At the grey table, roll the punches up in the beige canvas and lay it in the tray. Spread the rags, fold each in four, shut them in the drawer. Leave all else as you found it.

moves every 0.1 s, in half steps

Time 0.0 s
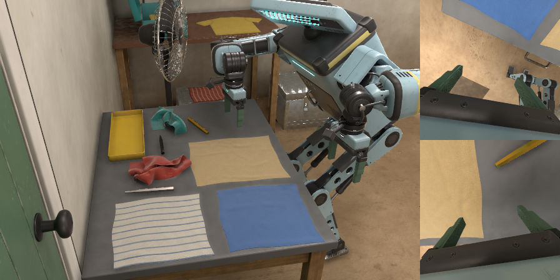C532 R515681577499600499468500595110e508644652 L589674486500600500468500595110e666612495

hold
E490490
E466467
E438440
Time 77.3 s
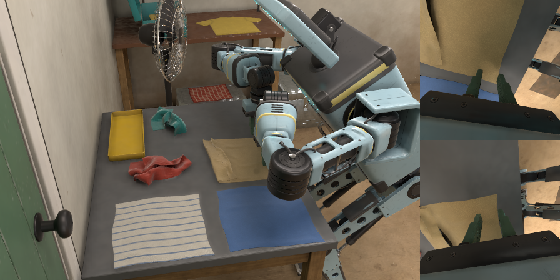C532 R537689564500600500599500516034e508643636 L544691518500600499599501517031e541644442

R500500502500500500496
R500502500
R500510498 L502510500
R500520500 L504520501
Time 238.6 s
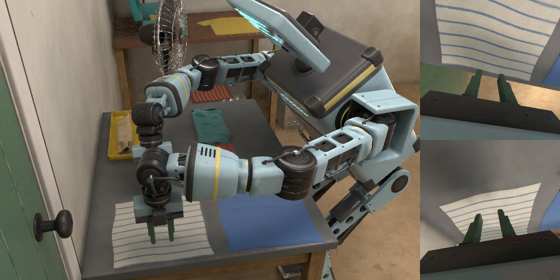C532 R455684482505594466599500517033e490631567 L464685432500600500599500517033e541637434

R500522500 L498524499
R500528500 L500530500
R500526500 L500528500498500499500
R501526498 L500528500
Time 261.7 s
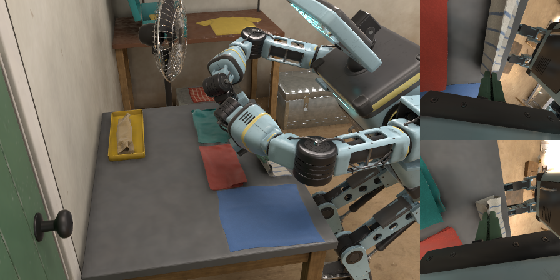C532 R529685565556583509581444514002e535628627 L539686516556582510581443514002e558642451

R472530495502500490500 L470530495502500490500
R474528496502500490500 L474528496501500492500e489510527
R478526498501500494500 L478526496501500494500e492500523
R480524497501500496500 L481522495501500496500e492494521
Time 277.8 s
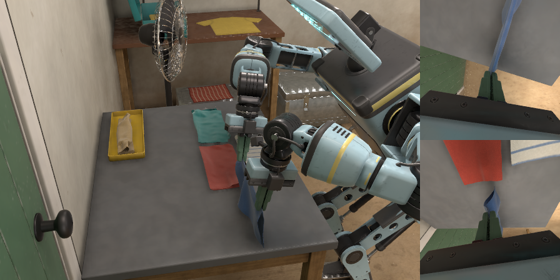C532 R516667492486592463596521516002e535622588 L524668441479598496596521517002e602629406

R468476495482496513500 L470478495495500515500
R472494495488498512500 L477494494496500513500
R476508498496500512500 L483506495498500512500
R480516497498500510500 L485516495498500510500
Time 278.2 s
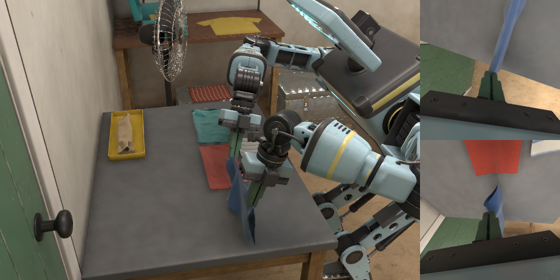C532 R510664491479586454594531516002e534623592 L519666440469595494594531516002e602629406

R484520497498500510500 L487522496499500508500
R486526500498500510500 L490526496499500508500
R492528501501500508500e499502504 L496528497498498510500
R504528501502502511500 L506530499498498510500
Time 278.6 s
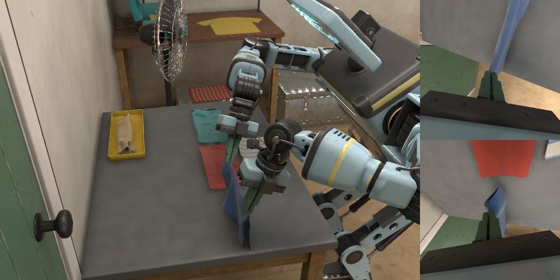C532 R507669490473584453591538515002e534624592 L517670440463593493591538516002e603631405

R516530503506504513500 L516532501496500510500
R527534507508506512500 L528536503496500510500
R535534508508506512500 L536536504498500510500
R539534509508504512500 L540538505498500510500
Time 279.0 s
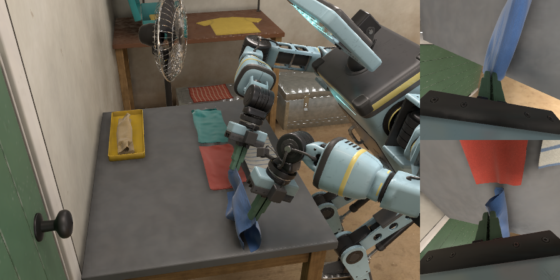C532 R512676491464583458588545514002e535623591 L522677441456589492588545515002e610635402

R539534507510504512500 L542538505498500512500
R537534506510506514500 L540538505498500512500
R536534506508506513500 L536538504498500512500
R533532508508508513500 L536538506498500510500
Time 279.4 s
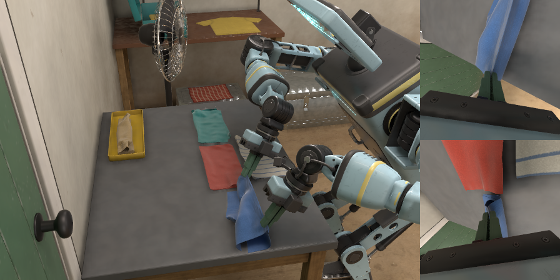C532 R520684492454582465584553514002e536622586 L530685442448585491584553514002e619639399

R533532508508508513500e512492464 L536536506498500512500
R530530505508506513500 L532532503498500512500
R528528505508506513500 L530530503498500512500
R523524506507506509500 L526526504499500508500
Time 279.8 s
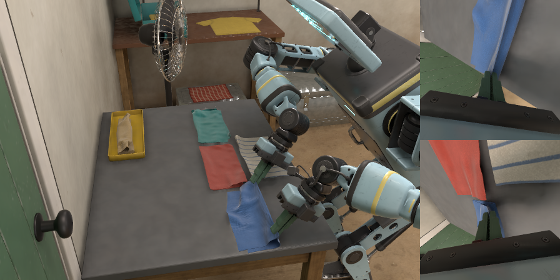C532 R527690493444578472579561513002e538621579 L537692443440580490579560514002e627643398

R521522506505504507500 L522524504499500506500
R518520503505502505500 L518520503
R514516502503502505500 L516516503499500504500
R508508501 L510510500
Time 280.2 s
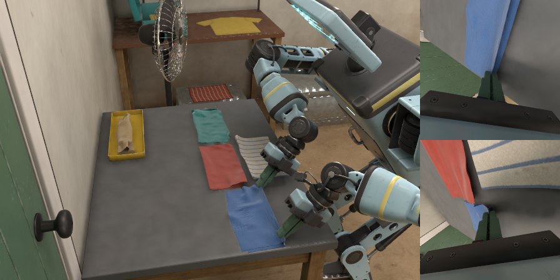C532 R531695494440576476576564513002e540623574 L541696444438577489576563513002e631644398

hold
hold
L498500500
hold
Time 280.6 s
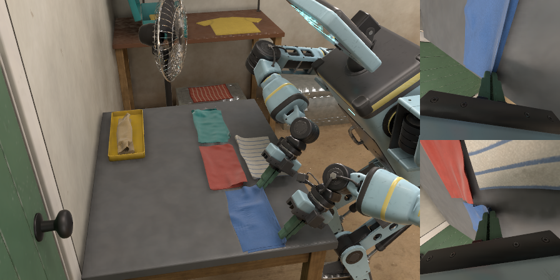C532 R531695494440576476576564513002e540623574 L541697444437577489576564513002e632644398

hold
R502496502500500500510 L500494500500500502510
R504494503500500500509 L502490502498500502509
R504494501 L502492502
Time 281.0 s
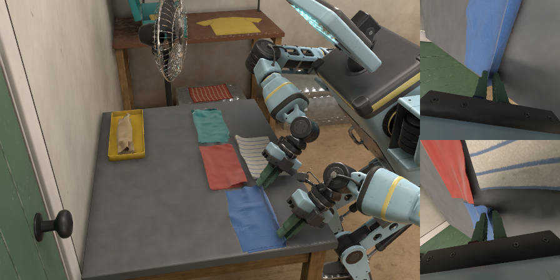C532 R532694494440576476576564513011e540622574 L541695444437577489576564513011e632644398

L500496502500500500500
hold
hold
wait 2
R508494499501500496503 L508496501501500494503
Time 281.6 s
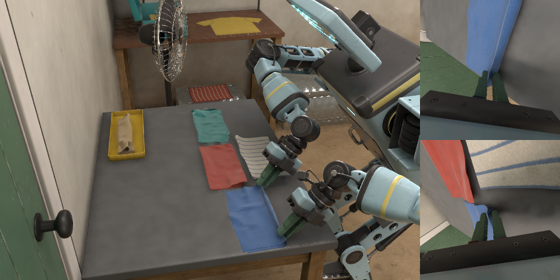C532 R532694494440576476576564513011e540622574 L541695444437577489576564513011e632644398

R514488500502500490506 L518490503502500488506
R514482502502500488500 L516484503502500486500
R510480504502500486500 L510480502504500487500
R504474511505496485500 L504474499505498485500
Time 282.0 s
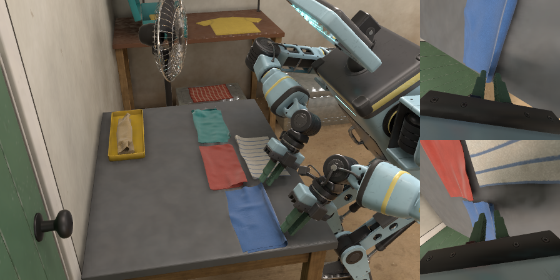C532 R535690495447582477581557514017e539620576 L544692445444583490581556514017e632642398

R498468524505494483505 L499468494507494481505e480480501
R493462541505494481500 L496462489508492479500
R488460557507494481500 L496458487508494479500
R489464565507494481500 L496464487508494479500
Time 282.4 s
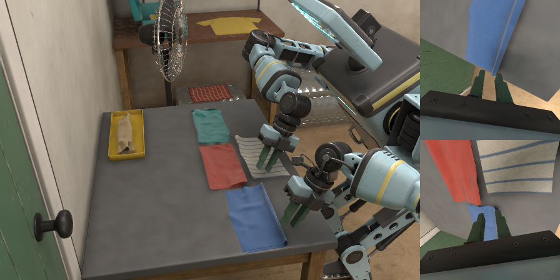C532 R534682504460589479587544520022e537617588 L544684442458590493588543520022e627639398

R491468567507494481504 L494468487505492481503
R489476567507498485500 L494476487504490487500
R491482565506502489503 L496484489506488491500
R493484568506504491500e504488561 L498486489505486493500
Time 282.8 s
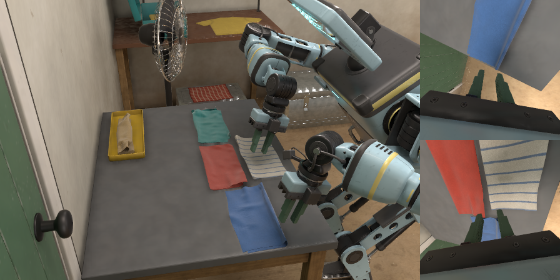C532 R531676518471594482592533523029e535615604 L543678440469595495591531529025e622636399

R492486570505504493500 L497486491503486492500
R492486574505504493500 L495486491503486492500
R491486576506504491505 L494488489503486492503
R493488578508504491500 L496490489505486493500
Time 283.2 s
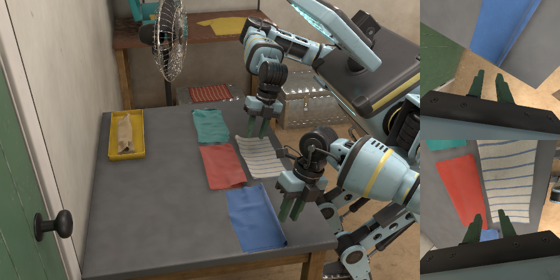C532 R530673534476596487594526522034e537614619 L542675437475597494589525539029e619636399

R493488580507504493500 L495490491505486493500
R494490582505504493500e520500572 L497492491503486492500e491484507
R494492586506504491505e526500575 L495492491503486492500
R493492590506504491500 L495492491505486493500
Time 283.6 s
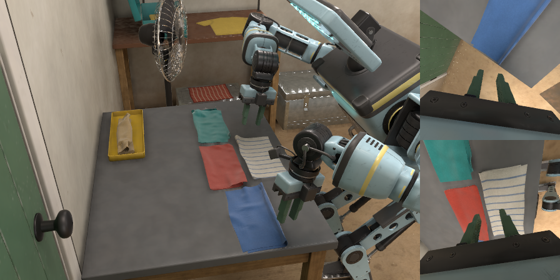C532 R528671553481598491596520520039e541614635 L541673435481598495585519549028e617633400

R493492592506504491500 L495494491506486491504
R495494592507504493500 L497496491503486492500
R496496597507504493505 L495496491503486492500
R495498601506504491500e548516575 L495498491503486492500
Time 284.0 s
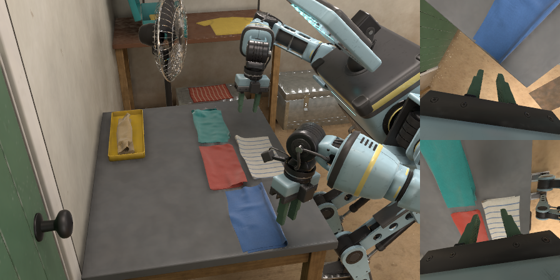C532 R527670574487599496597513518044e549618652 L540672433488599497580511559028e614632401

R494498596506504491500e548514565 L497498493503488492500
R496498560 L499500496503492494500
R499500518
hold
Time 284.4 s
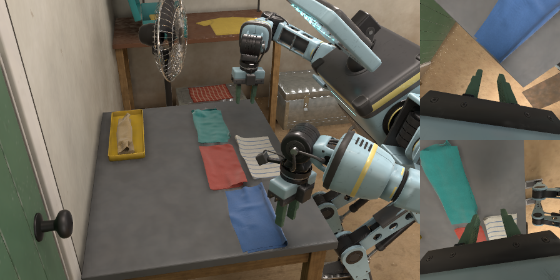C532 R526669587491600498598509516044e556621661 L540672432492600499577507564032e613632401

hold
hold
hold
hold
hold
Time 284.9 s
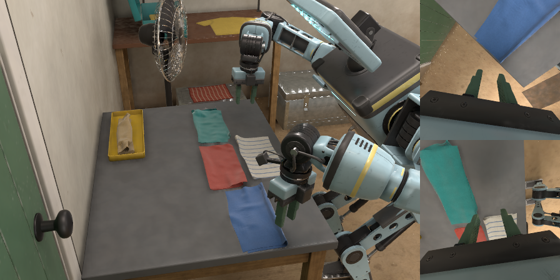C532 R526669587491600499598509516044e556621661 L539672432492600499577507564032e613632401

hold
R502504464 L501502504500506500500
R504508428498500498497 L502506511500512498500
R506510416 L500510510500514498500
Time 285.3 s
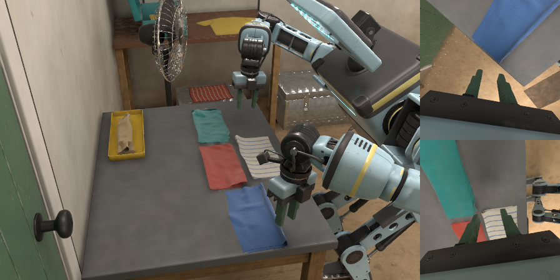C532 R527671577492600498598508516041e551619655 L540673434493600499580507559032e612632401

R506510418496500497497e461482433 L500510510500514498500
R506510418496500497500 L502508511500514498500
R506510416496500497500 L504510513498514498500
R506512416 L504512511498514498500
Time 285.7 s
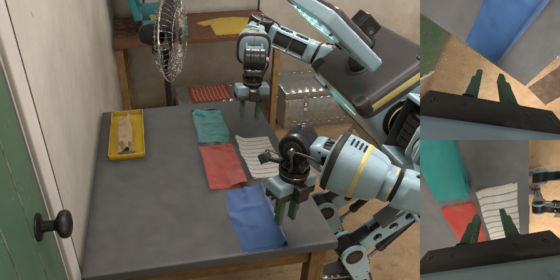C532 R528673558494600497598506516041e542617639 L540675436494600499586506550032e611633402

R504510417498500498500 L502510511500512498500
R506508418498500498497 L502508511500512498500
R506508418496500497500e481498422 L502508512500514498500
R506510416e485498422 L502508512500514498500
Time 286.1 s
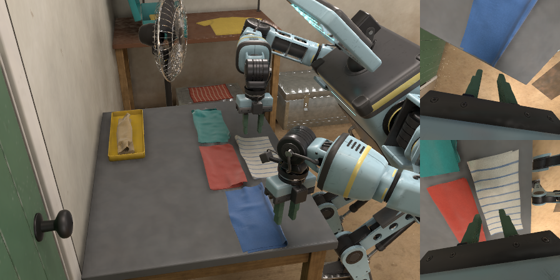C532 R529675540496600495599504516038e537617622 L541677439495600500591504541032e610633402

R506510416496500497500e487504421 L502508511500514498500
R506510418e491506421 L502508511500514498500
R504510417498498498500e495506420 L502510512500514498500
R506510418498498498497 L502510512500514498500
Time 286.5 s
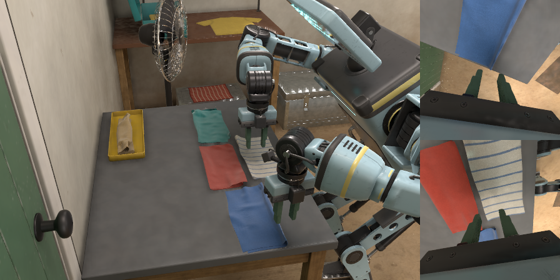C532 R531677521499600494599502517038e535618604 L541679441497600500595503531032e609634402

R506510418496500497500 L502508511500512498500
R506510418 L502508511498512498500
R506510416496500497500 L502508511498514498500
R506510416 L502510511501514496500
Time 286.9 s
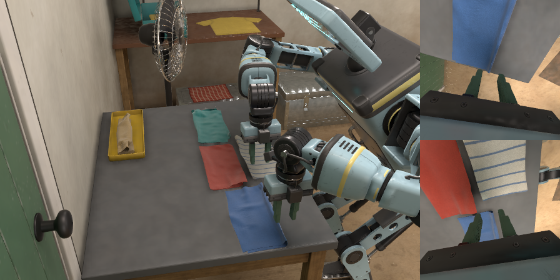C532 R532679503501600492599500517035e536621586 L542681444499600500598501521032e608634403

R505508422 L500508510501512496500
R504506454498500500500 L501504506500508498500
R500502486
L500500502
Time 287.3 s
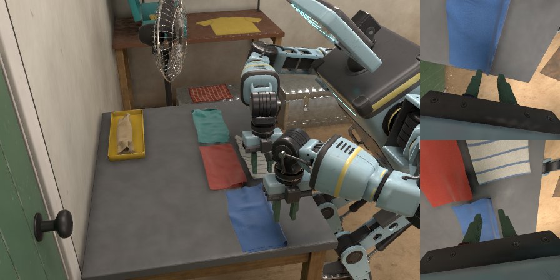C532 R533680494501600492599500517035e539623576 L542682445500600500599500516032e606635403

hold
hold
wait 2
R498500502
hold
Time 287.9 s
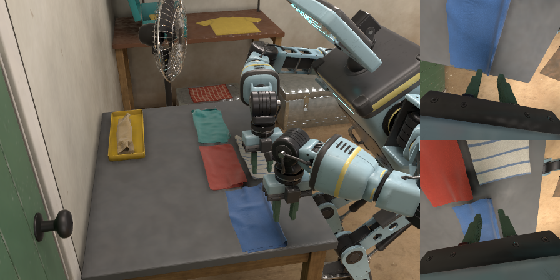C532 R532680495501600492599500517035e538623576 L542682445500600500599500516032e606635403

hold
hold
R502516498500500500497 L500516498
R505530497 L502530498
R505536497 L502536498e509506495
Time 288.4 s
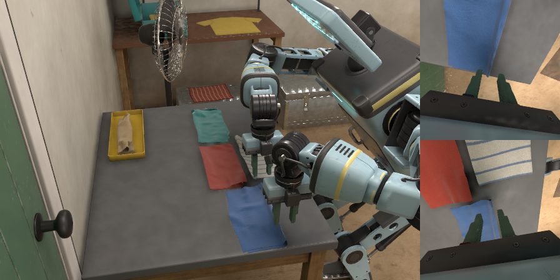C532 R533683495501600492599500517032e538625576 L542684445500600500599500516032e607636403

R505536497 L502538498
R504536499 L500536498
R502538498 L502536498
R503536496 L503536496498500502500
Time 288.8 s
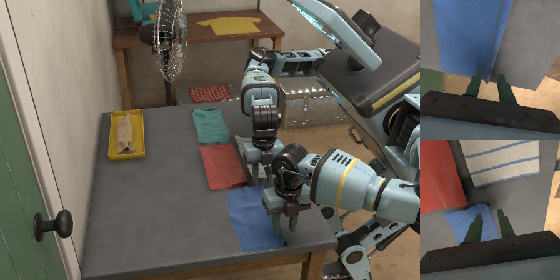C532 R533692494501600492599500517032e538629575 L543693444500600500599500516032e607638403

R505532497 L501534496
R502520498 L502520498
hold
hold
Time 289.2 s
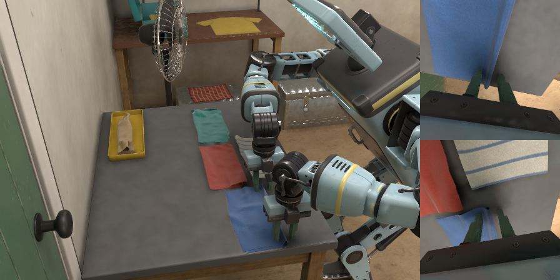C532 R534696493501600492599500517032e538632574 L543698444499600499599501516032e608639402

L500500500
R500500500500500500496 L500500500500500500496
L500502500502500498500
R500498502498500500496 L500502502502498498496
L498500502500498498496
